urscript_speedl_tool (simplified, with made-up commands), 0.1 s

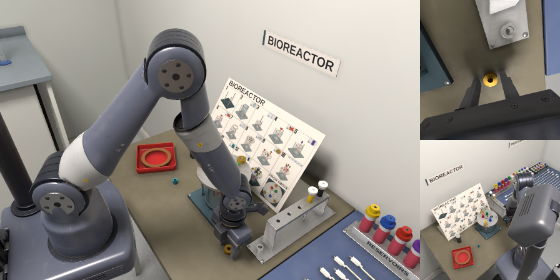R 67 752 504, -1 100 0, 57 1 -82, 39. Base. Camera 772, 1 60 80, 100 -2 0

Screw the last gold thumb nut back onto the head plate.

speedl(in_tool([-0.005, 0.001, 0.012, 0.00, 0.00, 0.00]), a=5)
rq_move(164)
set_base([0.000, 0.000, 0.00])
